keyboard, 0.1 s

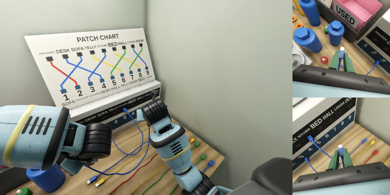R 9 417 449, -9 74 67, 99 1 12, 15. L -253 413 234, -63 75 21, 32 1 95, 15. Base. Head -22 34. Camera 602, 0 56 83, 100 0 0

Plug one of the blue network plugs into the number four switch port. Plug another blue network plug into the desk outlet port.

R> a17 r1 s3 q4 x15 L> r2 w5 e4 x15
